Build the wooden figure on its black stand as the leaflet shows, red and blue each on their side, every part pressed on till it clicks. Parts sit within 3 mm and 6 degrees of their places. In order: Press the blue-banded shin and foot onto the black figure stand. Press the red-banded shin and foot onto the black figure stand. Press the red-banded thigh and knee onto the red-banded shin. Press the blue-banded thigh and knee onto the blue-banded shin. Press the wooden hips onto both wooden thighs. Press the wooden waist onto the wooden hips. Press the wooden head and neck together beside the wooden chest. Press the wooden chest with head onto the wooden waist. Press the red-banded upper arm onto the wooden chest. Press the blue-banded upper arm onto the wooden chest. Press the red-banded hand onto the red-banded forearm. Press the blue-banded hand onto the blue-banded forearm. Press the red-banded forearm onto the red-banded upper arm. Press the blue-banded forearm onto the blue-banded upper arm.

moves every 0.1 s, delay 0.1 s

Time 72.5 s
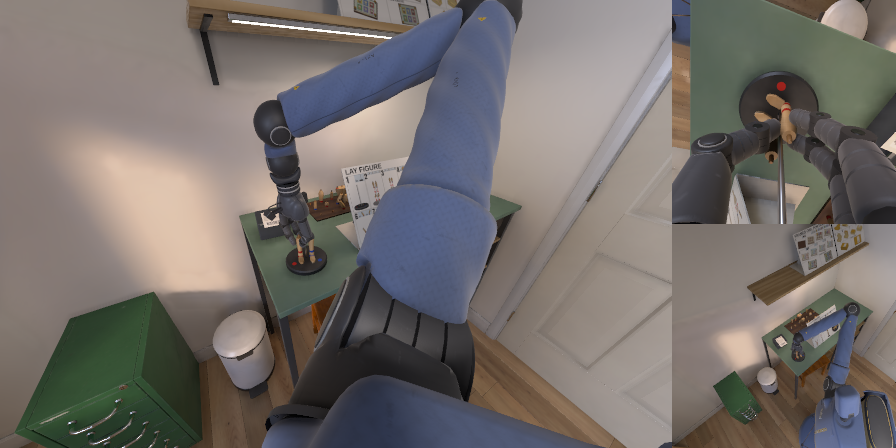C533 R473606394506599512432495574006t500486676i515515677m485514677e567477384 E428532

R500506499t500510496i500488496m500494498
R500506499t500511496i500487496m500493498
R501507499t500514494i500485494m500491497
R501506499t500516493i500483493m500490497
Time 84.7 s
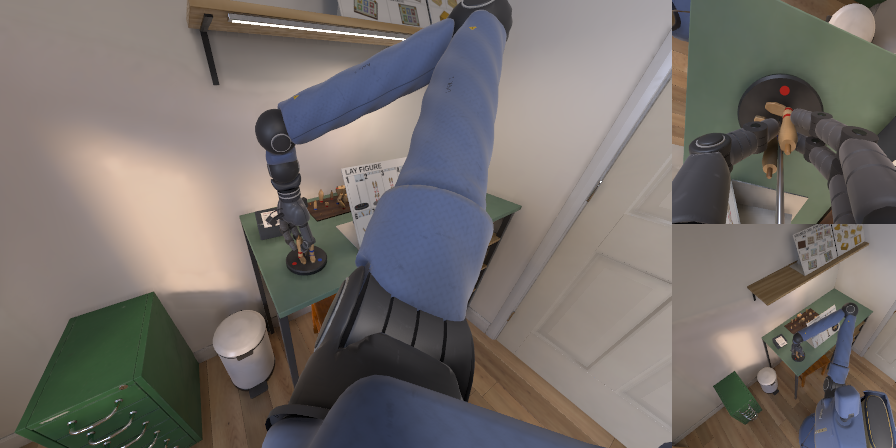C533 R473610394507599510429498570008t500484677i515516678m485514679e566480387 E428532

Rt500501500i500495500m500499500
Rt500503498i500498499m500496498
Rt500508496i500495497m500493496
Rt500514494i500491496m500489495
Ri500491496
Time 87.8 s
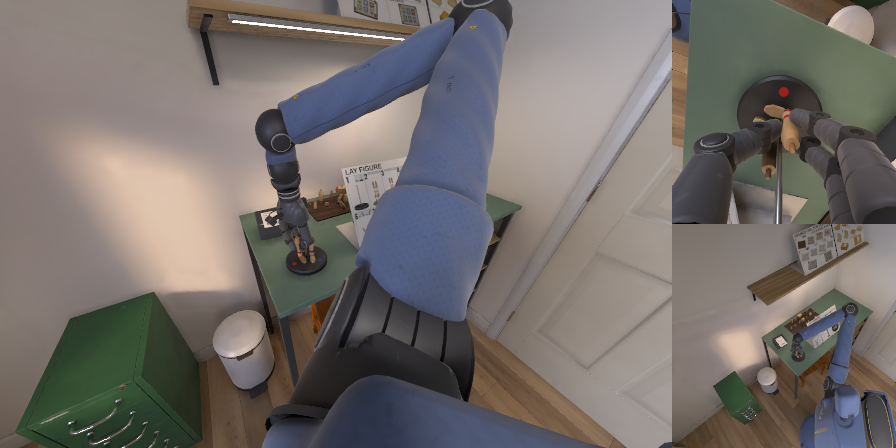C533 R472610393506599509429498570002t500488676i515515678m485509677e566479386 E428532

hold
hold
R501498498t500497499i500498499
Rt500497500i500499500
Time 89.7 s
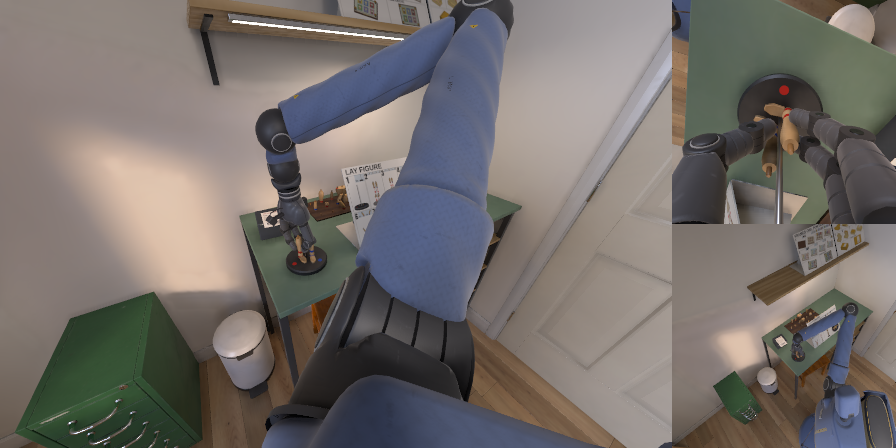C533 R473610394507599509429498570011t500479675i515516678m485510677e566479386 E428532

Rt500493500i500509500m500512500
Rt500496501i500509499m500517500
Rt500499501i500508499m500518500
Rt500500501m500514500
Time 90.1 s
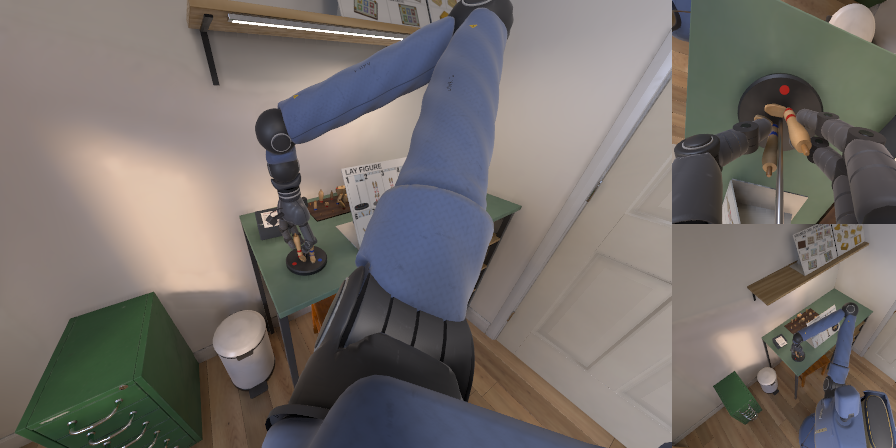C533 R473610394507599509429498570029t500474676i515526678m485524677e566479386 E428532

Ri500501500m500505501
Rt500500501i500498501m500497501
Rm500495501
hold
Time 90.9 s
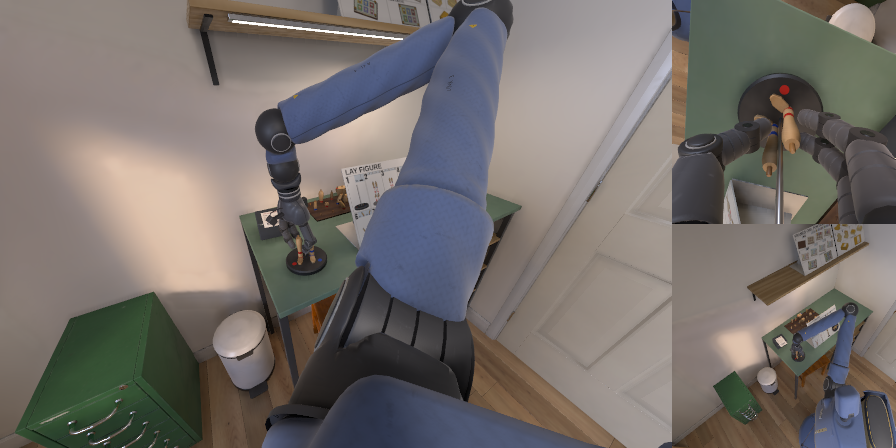C533 R473610394507599510429498570029t500474677i515525678m485525678e566479386 E428532

R501493500498497501500
R500490500498496502500
R500490500498496502500
R500492499498495501500
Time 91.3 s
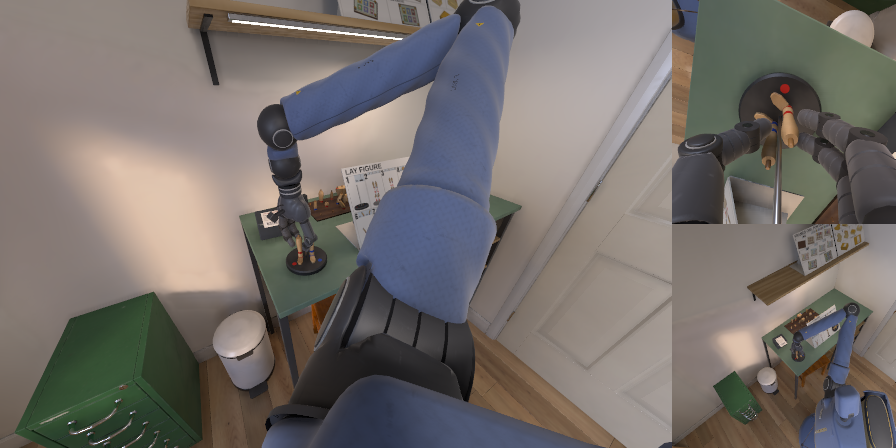C533 R473607394505600508426499567029t500474677i515525678m485525678e568479385 E428532

R500495499498495500500
R500495499499496500500
R500494500499496500500
R501493499499496501500
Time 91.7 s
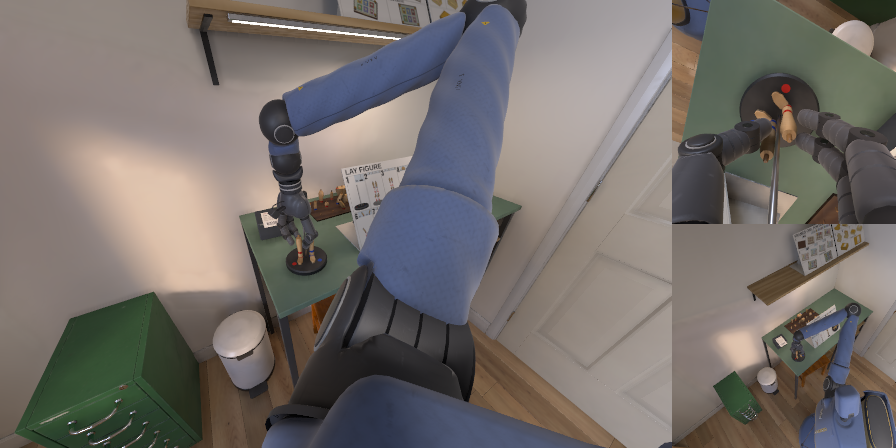C533 R473606394505600506422500563029t500474677i515525678m485525678e570478384 E428532

hold
hold
R500499499
hold
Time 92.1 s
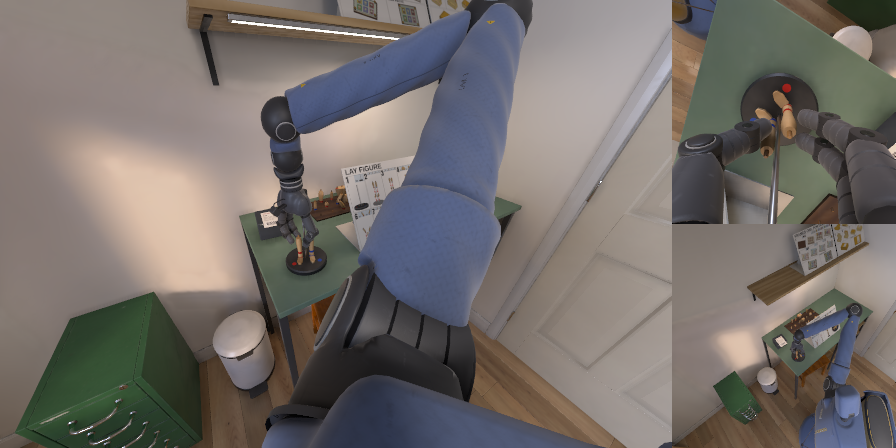C533 R473604394504600505420500560029t500474677i515525678m485525678e571478383 E428532

hold
R500499498500506500500
R500499498500511499500
R500499499500514499500
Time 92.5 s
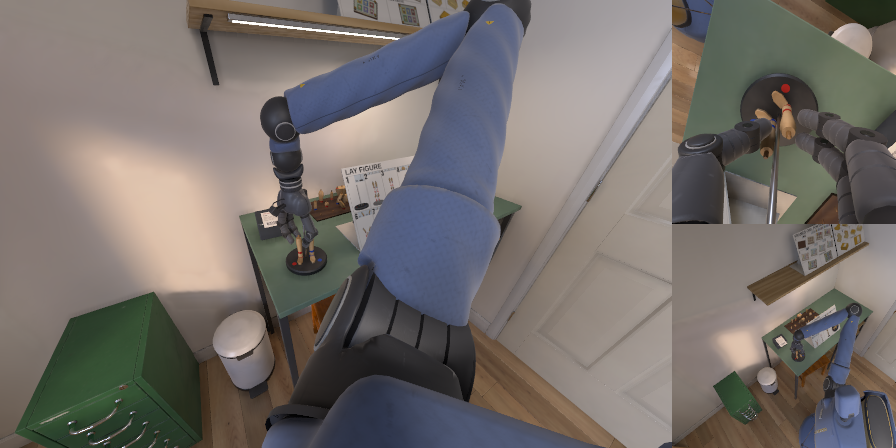C533 R473605394505600505425500566029t500474677i515525678m485525678e570478383 E428532

R499499499500514500500
R499499499500514500500
R500498499501512500500
R500498499501508500500
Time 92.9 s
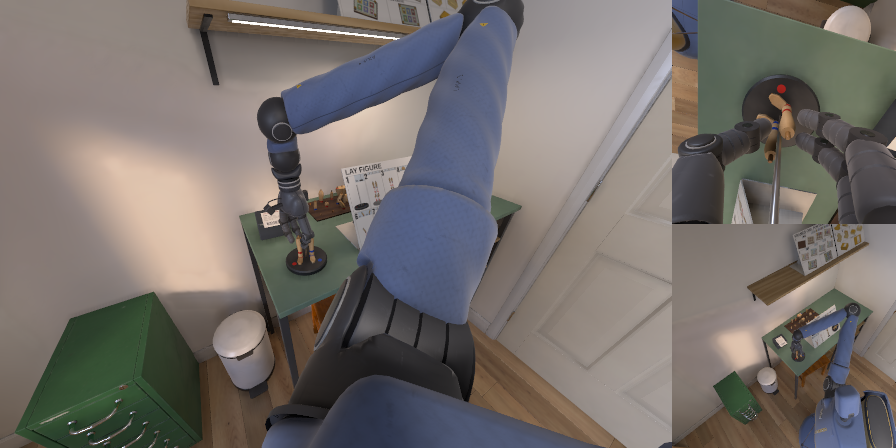C533 R472605394506600504440500580029t500474677i515525678m485525678e569479384 E428532

R501499498500503500500
R501499498
hold
Rt500505500i500495500m500496500
Ri500494500m500495500
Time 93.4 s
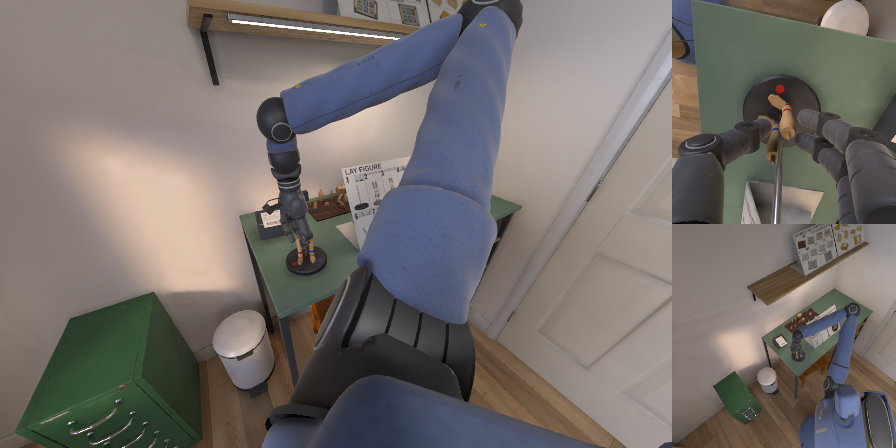C533 R472605394506600504442501581029t500474677i515525678m485525678e569479385 E428532

R501498498t500505500i500494500m500495500
Rt500505500i500494500m500495500
Rt500505500i500494500m500495500
Rt500505500i500494500m500495500
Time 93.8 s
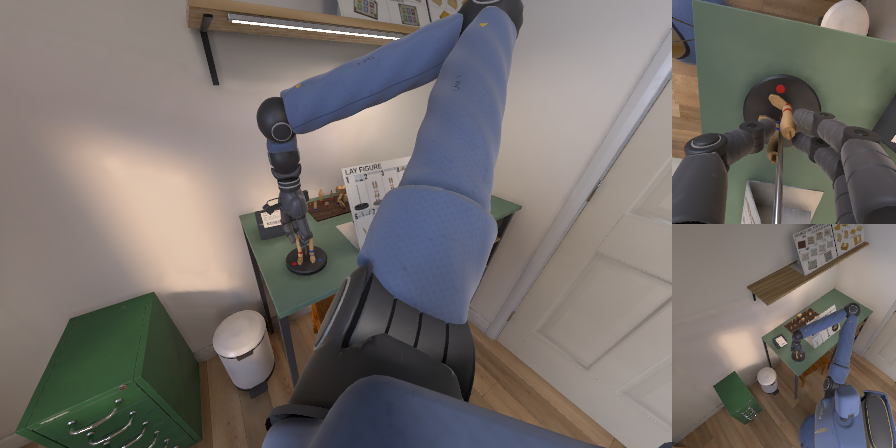C533 R473605394506600504442501581015t500481677i515518679m485519678e569479384 E428532

Rt500505500i500494500m500495500
Rt500500499i500499499m500495500
Rm500494500
Rt500505498i500495498m500498499
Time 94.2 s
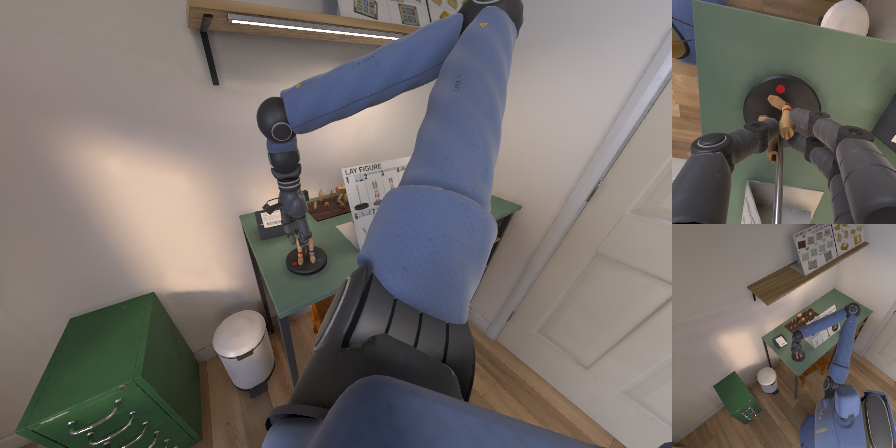C533 R473605394506600504442501581010t500483677i515515679m485514679e569479384 E428532

Rt500511497i500491498m500496498
Rt500513496i500490497m500496497
Rm500495497
Rt500510496i500489496
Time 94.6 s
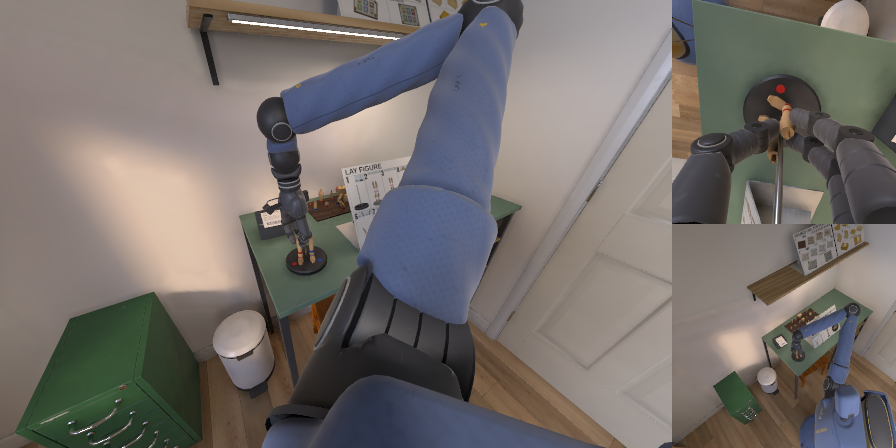C533 R473605394506600504442501581007t500485677i515515679m485513678e569479384 E428532

R501498498500499500500t500511495i500488495m500494497
R501498498500495500500t500516493i500484493m500490496e501498498
R501499499500491500500
R501499499500493500500
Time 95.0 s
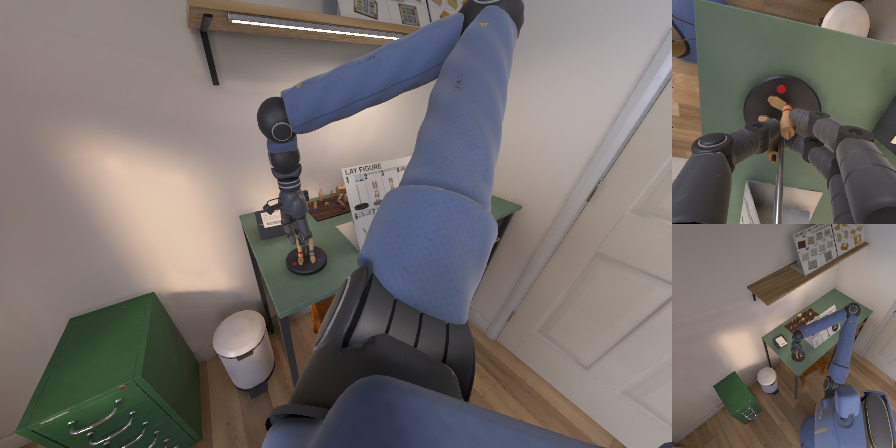C533 R473605394506600504438501579005t500486676i515515679m485512677e569478384 E428532

Rt500516493i500484494
hold
hold
R500501498
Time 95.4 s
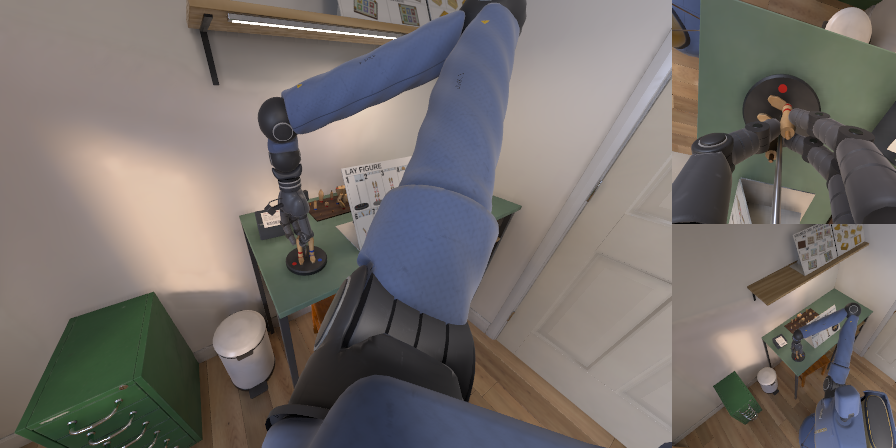C533 R473605394506600504435501576005t500486676i515515679m485512677e569478384 E428532

R500504498
R501505499t500517492i500483493
R501507499t500519491i500481492m500489496
R501508499t500521490i500479491m500487495
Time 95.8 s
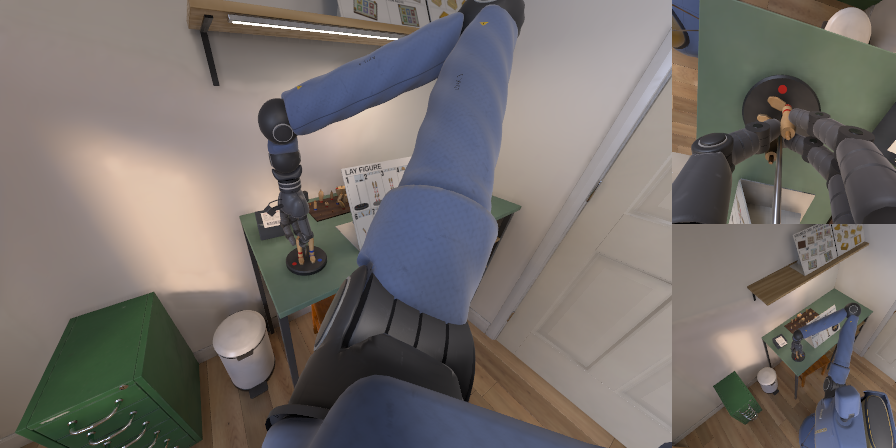C533 R473605394505600504435500576004t500486676i515514678m485511677e569478384 E428532

R501508499t500522489i500478490
Ri500479491m500485493
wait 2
R501504498
R501500498
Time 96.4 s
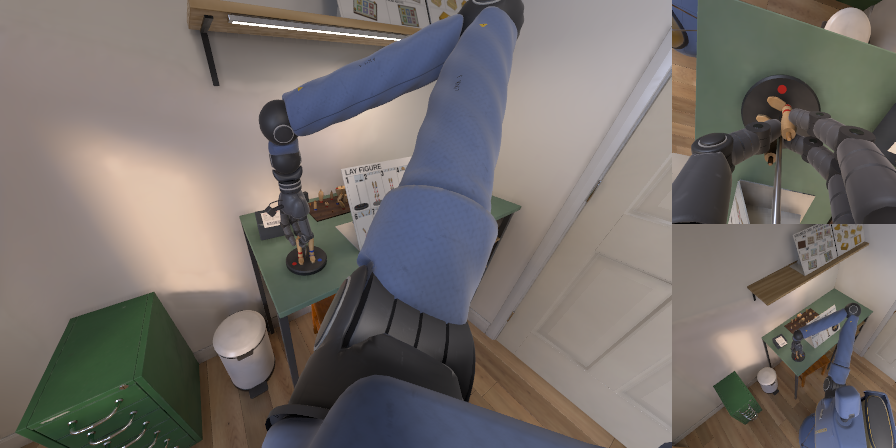C532 R472606395505600504435500576003t500487675i515515678m485511676e569479385 E428532

R501498498
R501495498
hold
Rt500517492i500483493m500489495
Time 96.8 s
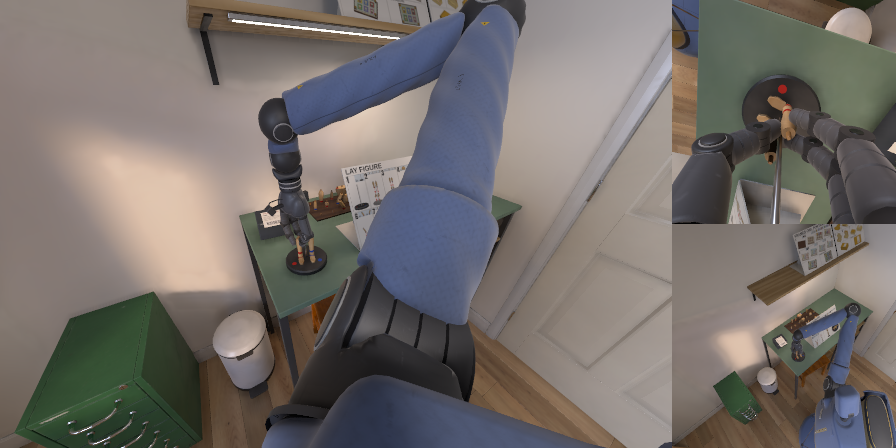C533 R473605394505600504435501576004t500487676i515515678m485511677e570478384 E428532

Rt500515493i500484494m500490496
Rt500518492i500482493m500489495
Rt500514494i500486495m500490496
R500497498t500505498i500495498m500497498
R500499499t500499500i500501500m500501500
Rt500498500i500502500m500502500
Rt500497500i500503500m500503500
Rt500496500i500503500m500504500
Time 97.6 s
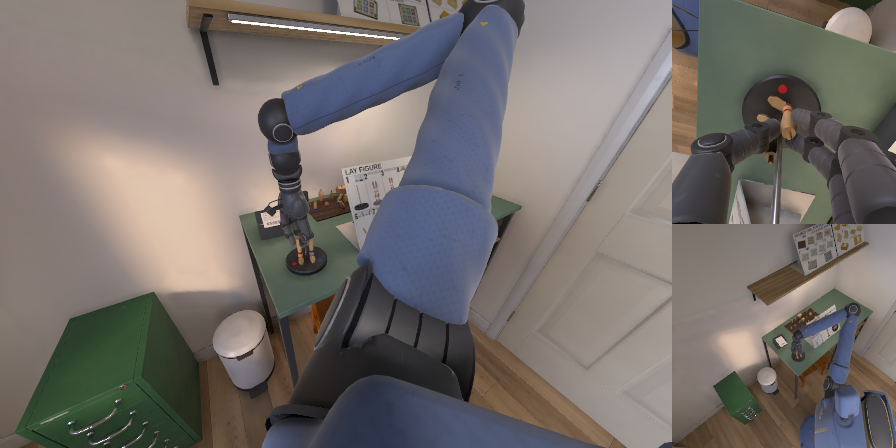C533 R473605394506600504435501576009t500484676i515518679m485513677e569479384 E428532

R500499498t500488500i500511499m500513500
R499495497i500511499m500515500
R497490495i500507499
R490485489i500502500m500504501
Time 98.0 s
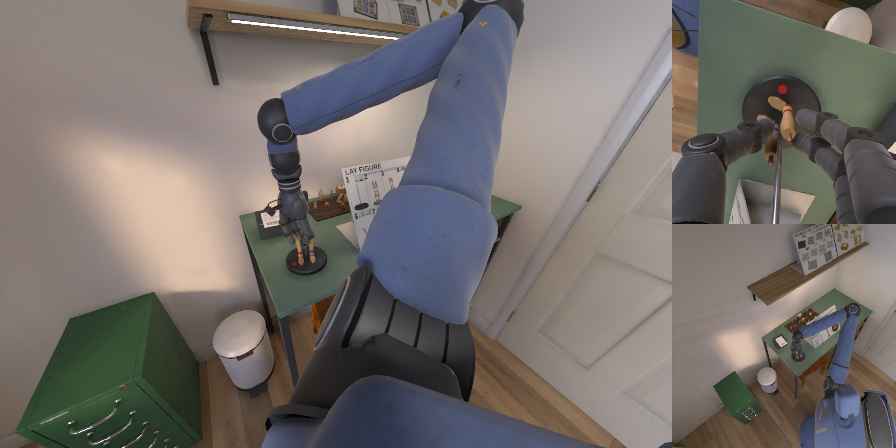C533 R472604394506600504435501576030t500474676i515527678m485525677e569478384 E428532

R483484483i500499500
R478486484500497500500
R478488491501494500500
R478488503501489500500
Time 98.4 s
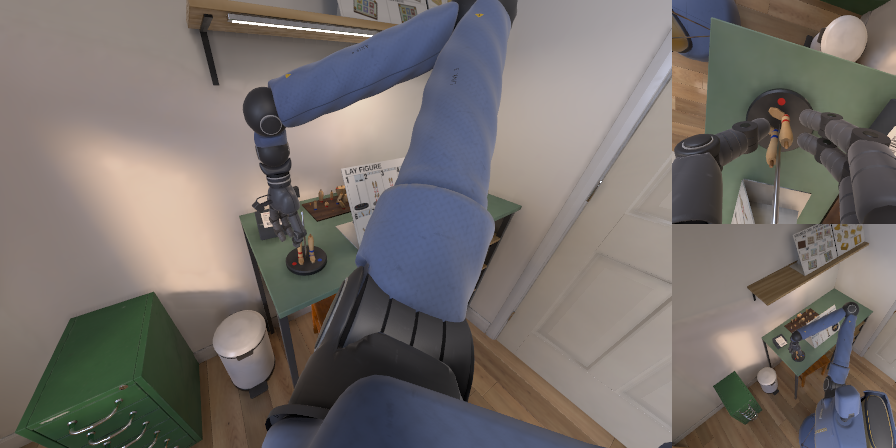C533 R465599389506600505433500574033t500472676i515527678m485527678e561474385 E428532

R479486515501484501500e486494501
R480485526501479501500e490494500
R481484533501476501500e491495500
R481484537501475501500e491496500
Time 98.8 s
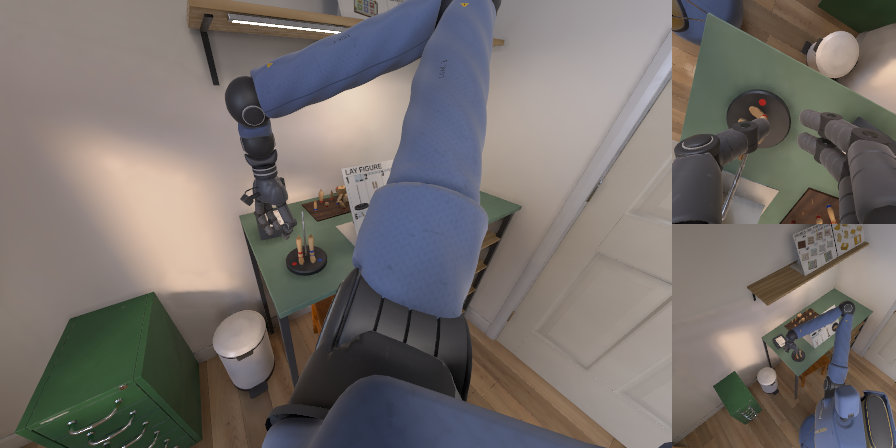C533 R456594397504600507416500555033t500472676i515527678m485527678e555471385 E428532

R482484538502475501500
R484485538503475501500
R486485538503475501500
R489488540502475501500
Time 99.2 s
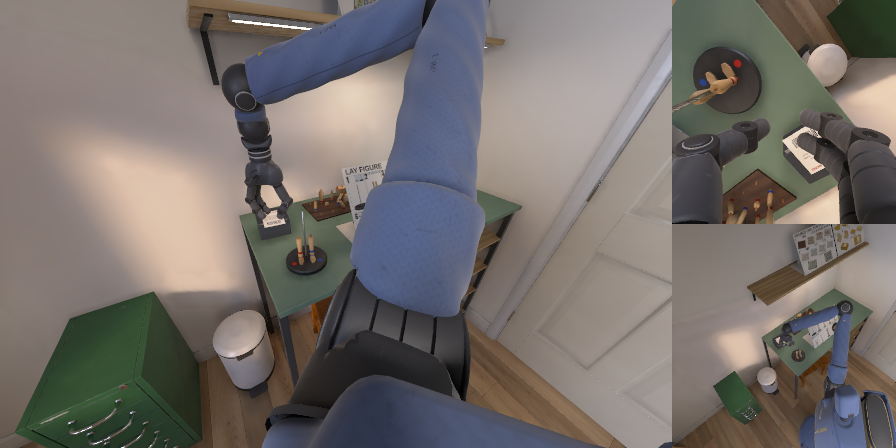C533 R448588414500600509402498521033t500472676i515527678m485527678e551468384 E428532

R493490541502474501500
R498493543503474501500e497500501
R502495543503475501500e498500501
R507497543503475501500
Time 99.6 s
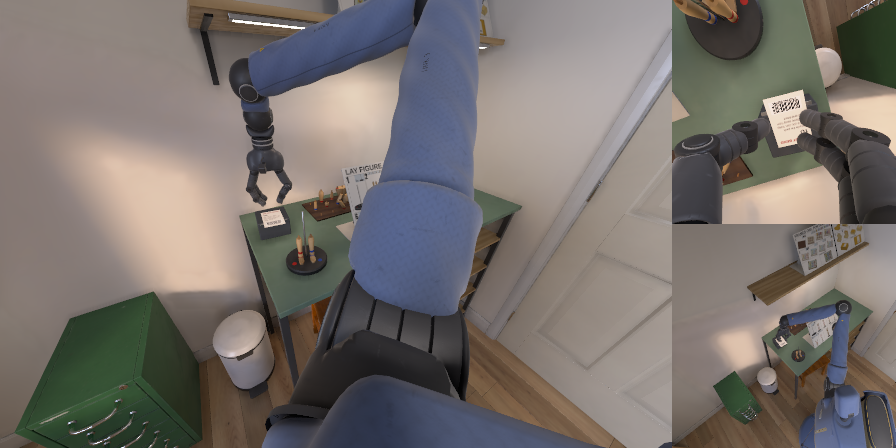C533 R446585429496599510401497488033t500472676i515527678m485527678e550468384 E428532

R510499544502475501500
R514502544502476501500
R517505543503477500500
R521506542503477500500e499505504
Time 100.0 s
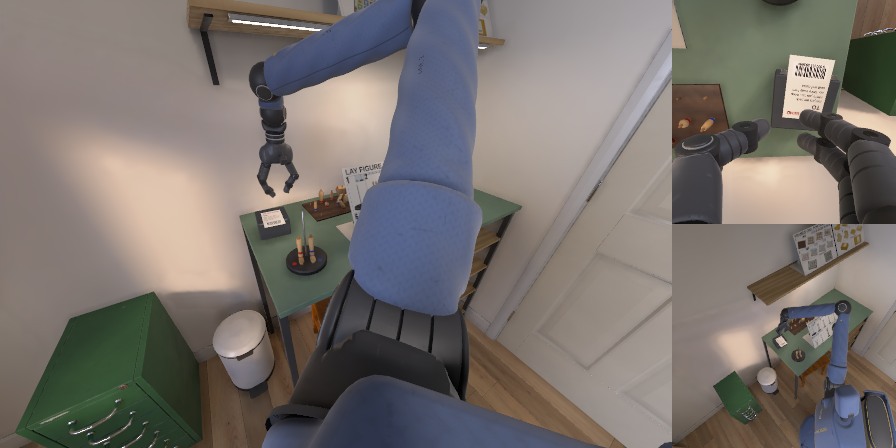C533 R450586451491599509413496450033t500472676i515527678m485527678e550469385 E428532

R523507541503478501500e499505505
R526508541502479501500
R527510541502479500500
R529511542502480500500
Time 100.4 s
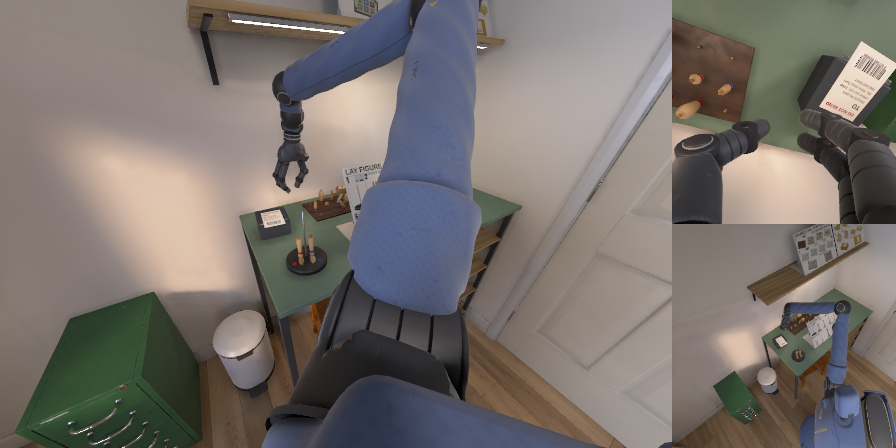C533 R460590469487599507433497426033t500472676i515527678m485527678e549471387 E428532

R528511541503480501500
R528511540503480501500
R529511539502480500500
R528511539502481500500
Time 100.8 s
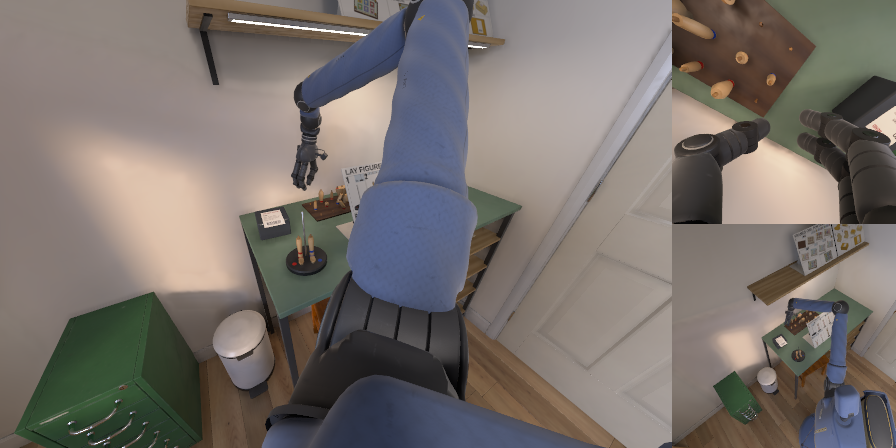C533 R472595486484599505458498409033t500472676i515527678m485527678e546475391 E428532

R526511538502482500500
R523511532502484500500
R518510524502488500500
R512508514502492500500
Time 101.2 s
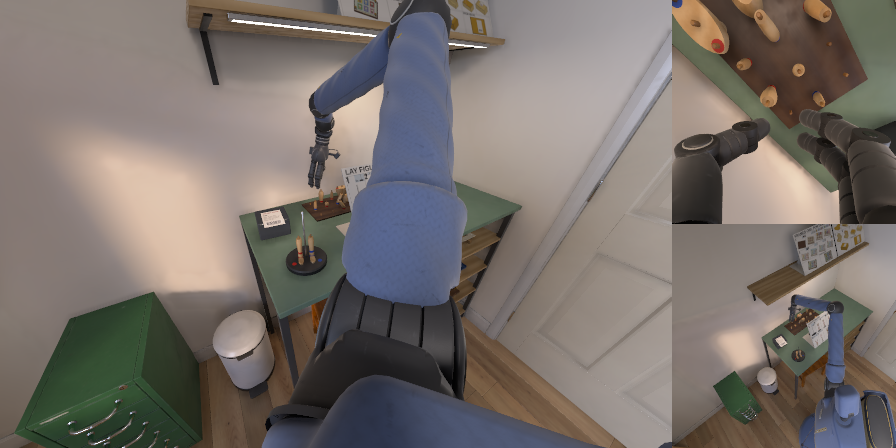C533 R482600501483599502482499402033t500472676i515527678m485527678e541479396 E428532

R507506507502496500500
R503503502
hold
hold
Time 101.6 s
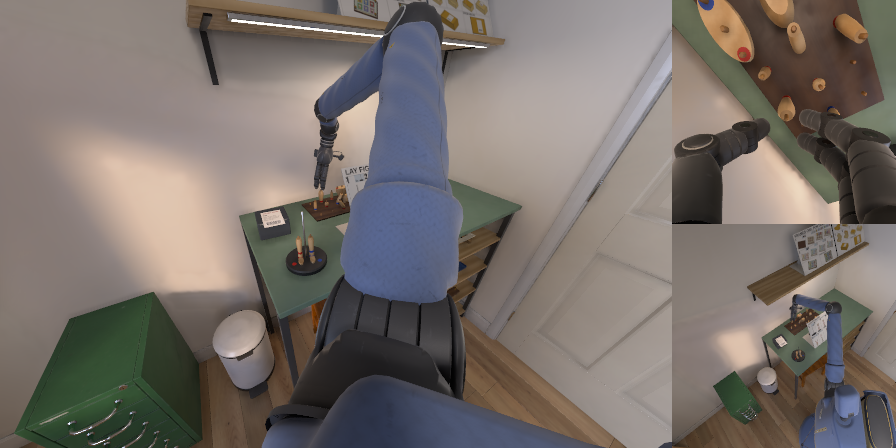C533 R485603504483599502488500401033t500472676i515527678m485527678e540481397 E428532

R501498498500500500500
hold
R501499499
R500503499
R500508498
R501515498
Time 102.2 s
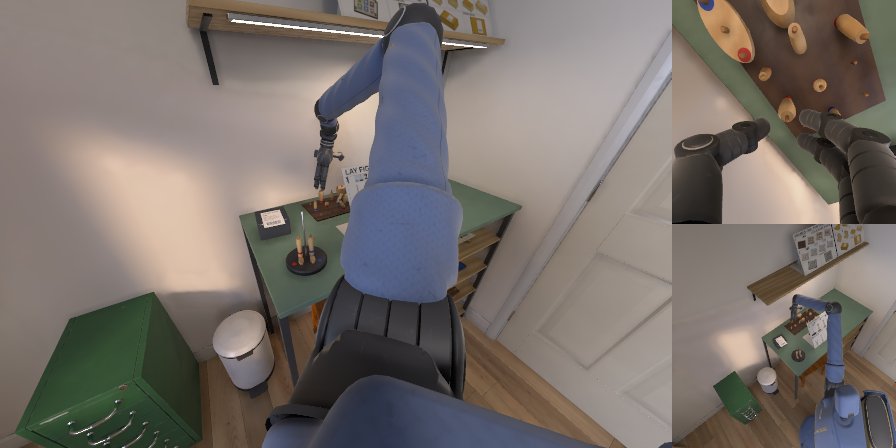C533 R485604504483599502488500401033t500472676i515527678m485527678e540482398 E428532

R502520498500500501500
R501518499
R501511499
R500504498
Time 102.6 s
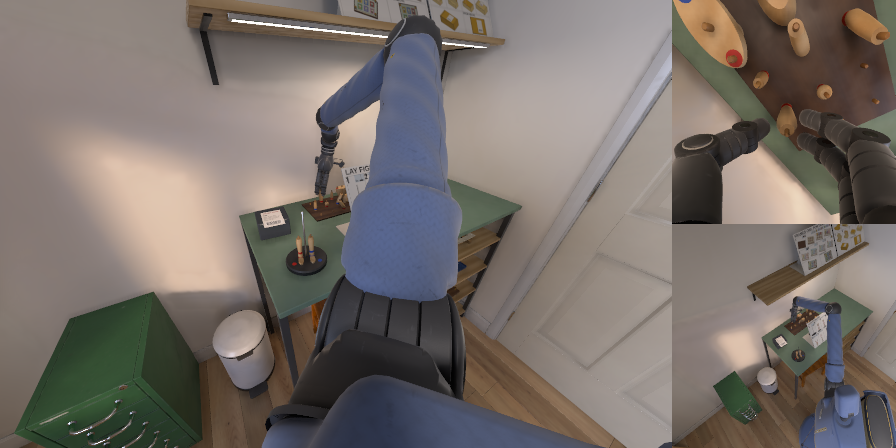C533 R485612504482598502488500401033t500472676i515527678m485527678e542486400 E428532

hold
hold
hold
Rt500503500i500496500m500496500
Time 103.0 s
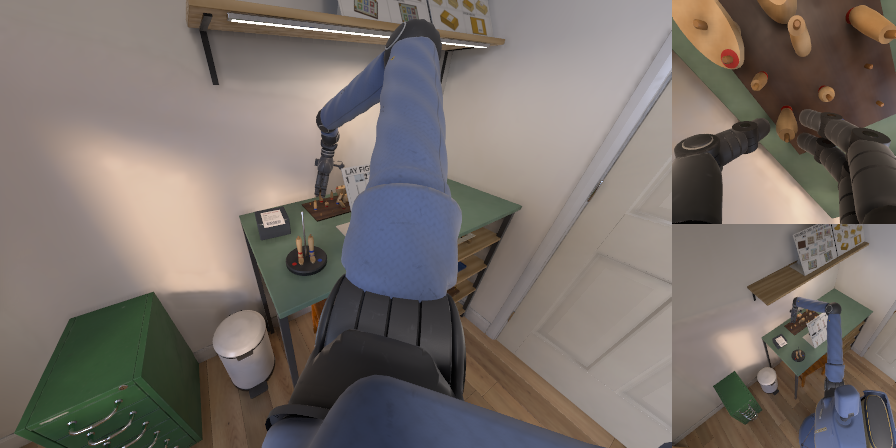C533 R485613504482598502488500401033t500472676i515527678m485527678e542486400 E428532

Rt500511500i500488500m500488500
R501497498m500488500
Ri500493500m500493500
Rt500503498i500497498m500497498
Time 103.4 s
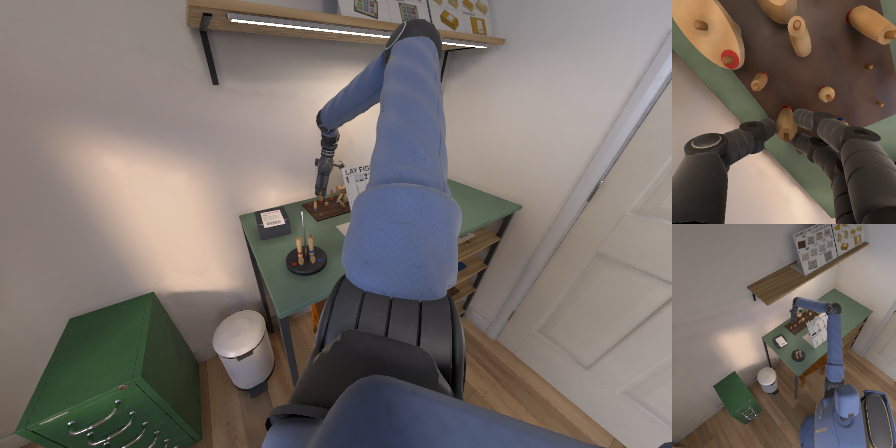C533 R485613504482598502488500401016t500480677i515518679m485518679e542486400 E428532

Rt500510495i500493496m500493496
R500498499t500516493i500488495m500488495
hold
Rm500488496
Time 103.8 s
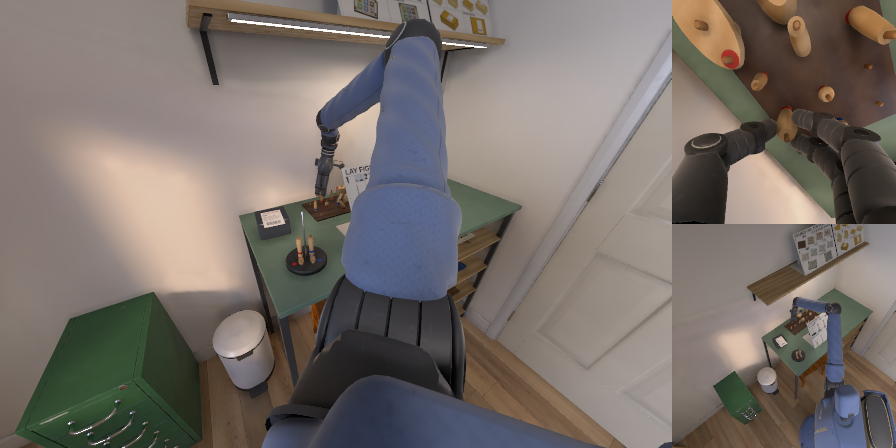C533 R485613504482598502488500401014t500482675i515518677m485518677e542486400 E428532

Ri500488496
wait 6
R501493498
R501487498
R502477495e494491496
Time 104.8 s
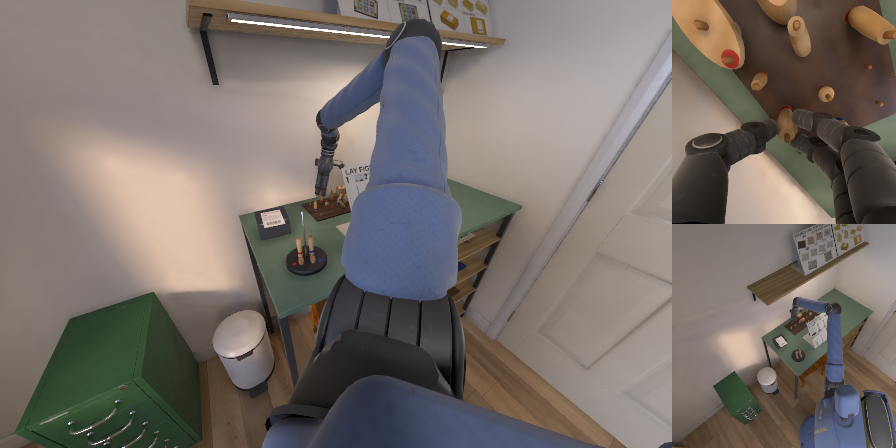C533 R485613504483598502488500401013t500482675i515518677m485518678e542486399 E428532

R505471489e498486491
R511470480e507483487
R516475473499500499500e515485485
R515486473e515490489
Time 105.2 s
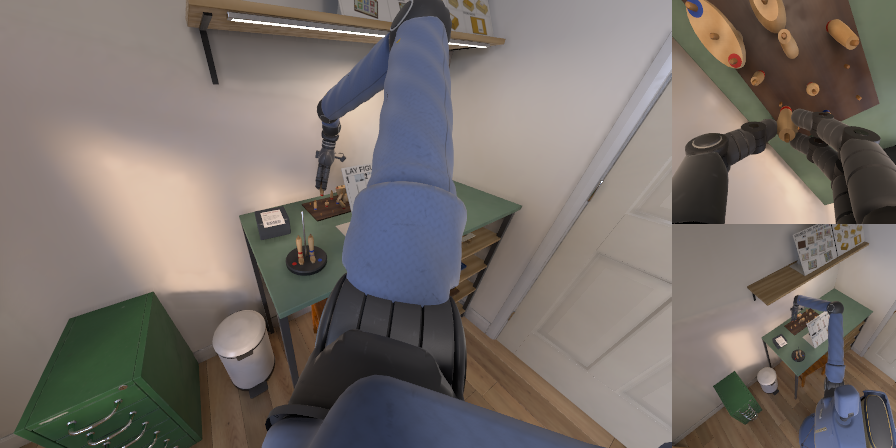C533 R488601499483598502488500401013t500482675i515518677m485518678e547476391 E428532

R512499478e511498495
R507508487
R503510494
R500505497
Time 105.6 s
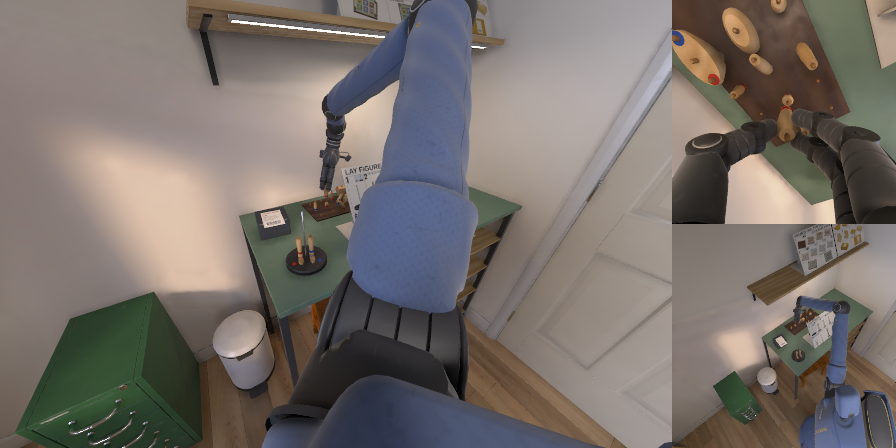C533 R492602491483599502488500401013t500482675i515518677m485518678e550475389 E428532

R500500498
hold
hold
R502500498499500500500
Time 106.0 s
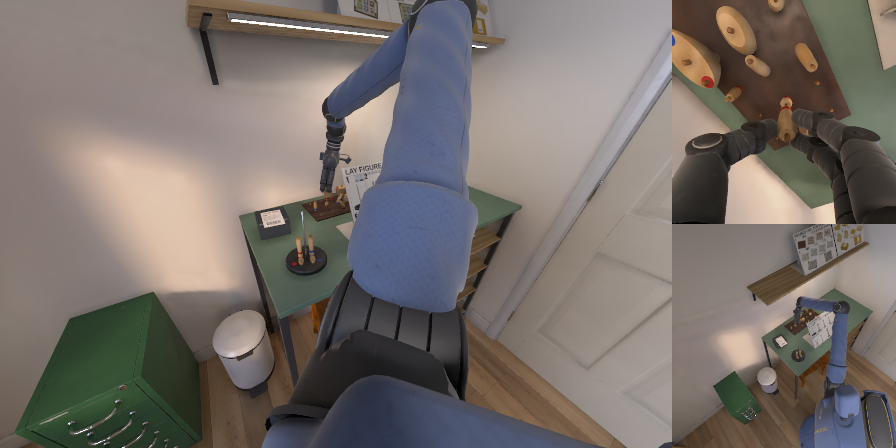C533 R492603491483599501488499401013t500482675i515518677m485518678e551475389 E428532

R502503499
R502504499
R501503499
R501503498
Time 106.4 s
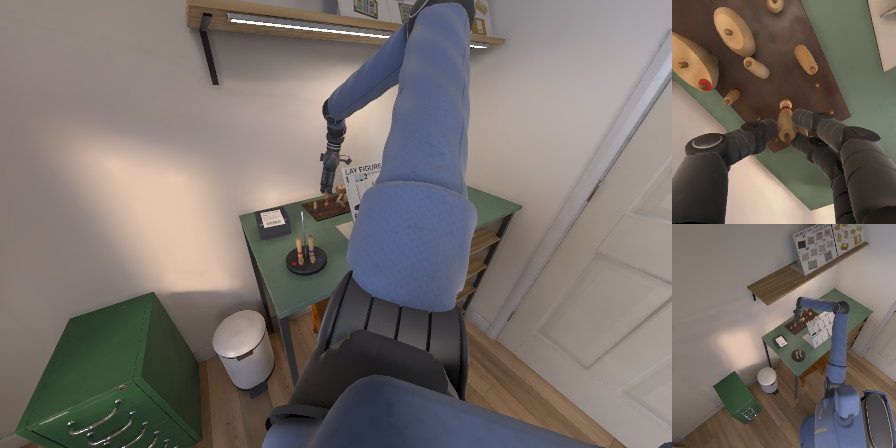C533 R492604491483599500488498401013t500482675i515518677m485518678e550476390 E428532

R500503498
hold
hold
R501499499
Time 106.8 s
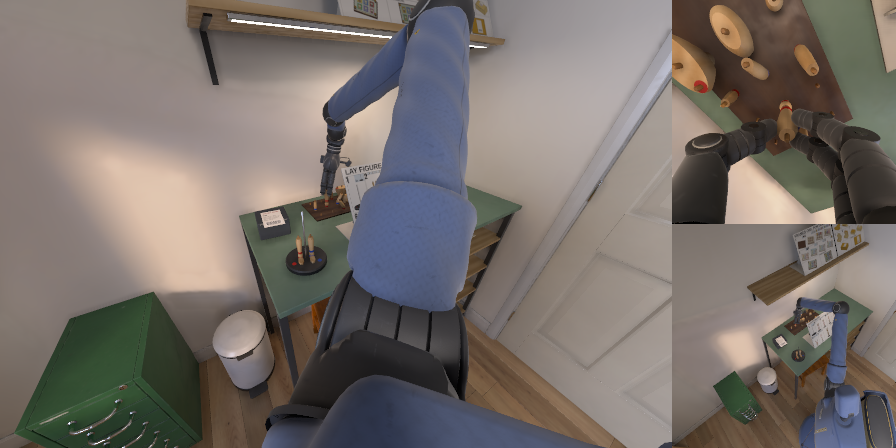C533 R492606491483599500488498401013t500482675i515518677m485518678e551476391 E428532

hold
hold
hold
R500501498
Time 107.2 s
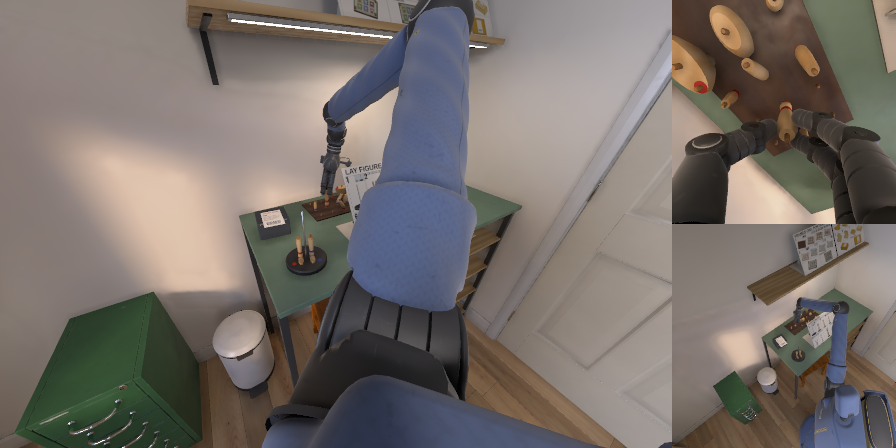C533 R492606491483599500488498401013t500482675i515518677m485518678e551477391 E428532

R500504498t500522490i500482493m500482493
R501506499t500525487i500479491m500479491
R501506499t500526487m500478491
R501507498i500479491
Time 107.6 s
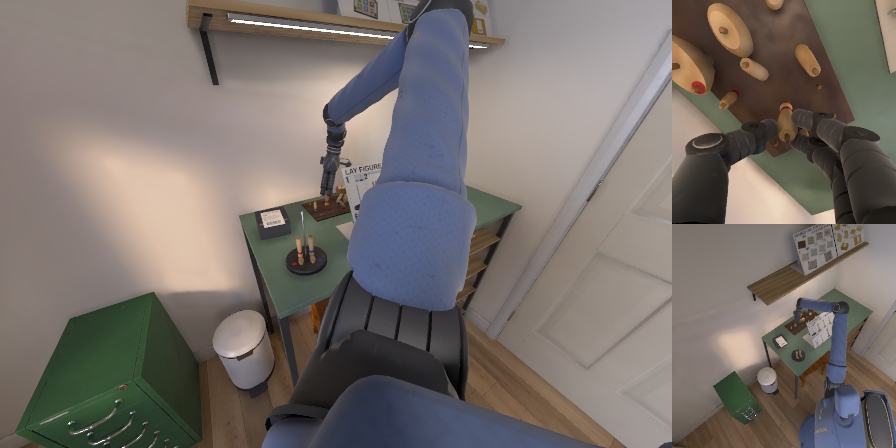C533 R492607491483599501488498401012t500483675i515517677m485517677e551477391 E428532

R501507498
Rt500525488
hold
R500504499
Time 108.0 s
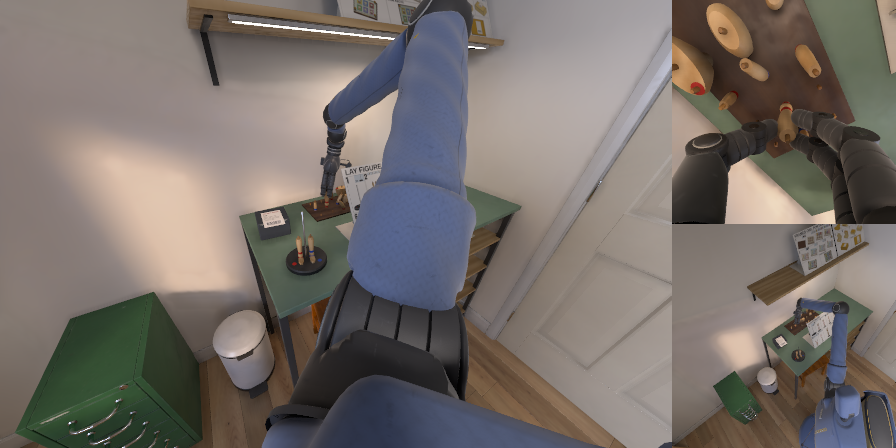C533 R492608492483599501488499401012t500483675i515517677m485517677e551478392 E428532

R500502498
R501499498
R501496498
R501491498
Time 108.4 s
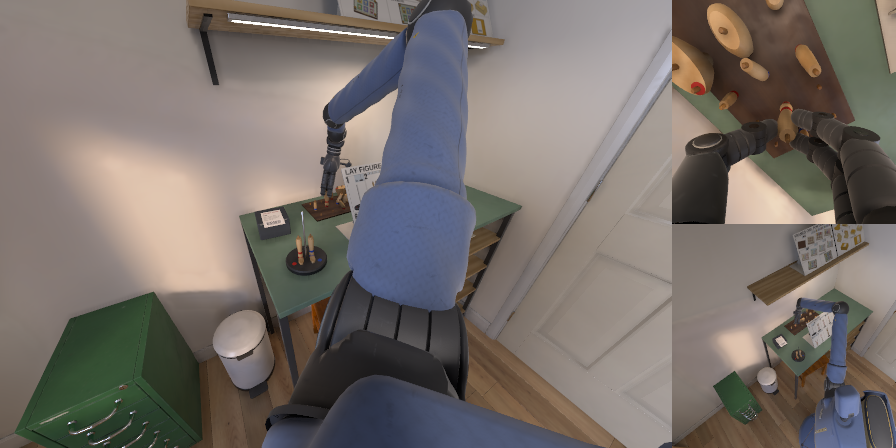C533 R492608491483599500488498401012t500483675i515517677m485517677e551478392 E428532

R500486498
R500484498
R501486498
hold
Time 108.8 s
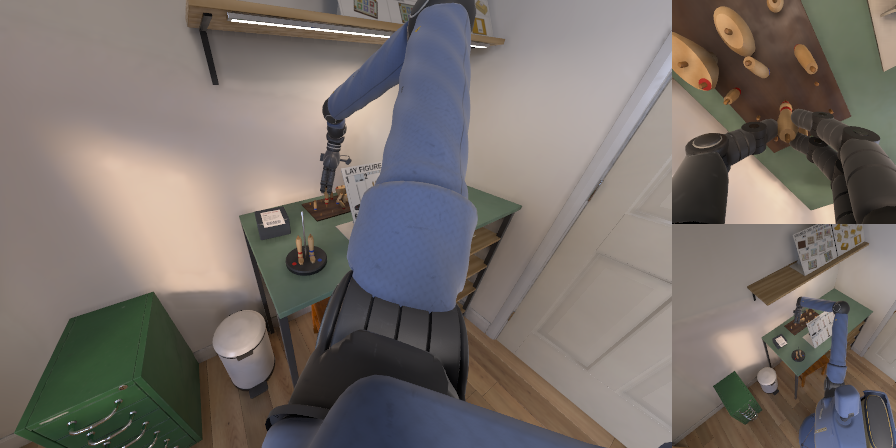C533 R492603491483599500488498401012t500483675i515517677m485517677e551475390 E428532

hold
hold
hold
R500497498
